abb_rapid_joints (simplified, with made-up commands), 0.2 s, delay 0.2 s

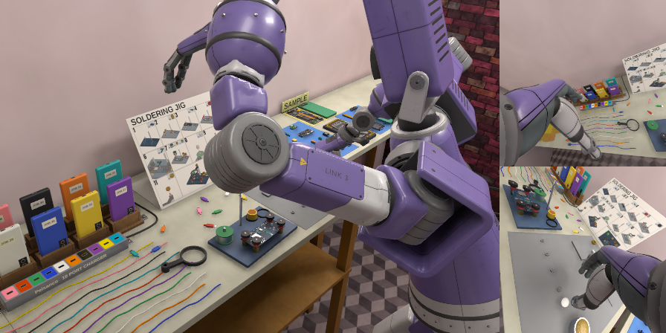R joints 68 108 -94 115 95 -7 -16, 299 -449 68, 0 0 -100, 97 25 0, 48, tips 15 15 125, 24 78 125, 6 78 125, -10 40 66. L joints 138 34 -63 98 -97 111 -120, 465 111 541, 0 0 -100, -100 0 0, 96, tips 15 12 123, 21 -106 124, 4 -106 125, -13 -107 122. Torso joints 465. Base. Camera 111 870 877, 27 -81 -52, -94 -34 3
T_ROB_R: MoveAbsJ [68.4,107.6,-93.8,115.3,94.6,-6.9,-16.4], v10, fine, tool0;
T_ROB_R: g_MoveTo 47.7;
T_ROB_R: Set_thumb [14.6,15.3,124.6];
T_ROB_R: Set_index [24.0,78.2,125.1];
T_ROB_R: Set_middle [6.1,77.8,125.3];
T_ROB_R: Set_ring [-10.0,40.3,65.8];
T_ROB_L: MoveAbsJ [137.6,34.2,-63.3,98.1,-96.9,111.0,-119.6], v10, fine, tool0;
T_ROB_L: g_MoveTo 96.0;
T_ROB_L: Set_thumb [15.1,12.0,123.1];
T_ROB_L: Set_index [21.1,-105.7,124.2];
T_ROB_L: Set_middle [4.0,-106.2,125.3];
T_ROB_L: Set_ring [-12.5,-106.9,121.5];
Set_torso [464.9];
Set_base [0.0,0.0,0.0];

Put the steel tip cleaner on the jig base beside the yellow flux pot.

T_ROB_R: MoveAbsJ [93.5,113.0,-114.2,106.7,126.7,-17.7,-57.1], v600, fine, tool0;
T_ROB_R: g_MoveTo 48.0;
T_ROB_R: Set_thumb [14.8,15.1,124.6];
T_ROB_R: Set_index [23.9,78.4,125.1];
T_ROB_R: Set_middle [6.0,77.9,125.2];
T_ROB_R: Set_ring [-10.0,40.3,65.9];
T_ROB_L: MoveAbsJ [137.6,34.2,-63.3,98.0,-97.0,110.9,-119.6], v10, fine, tool0;
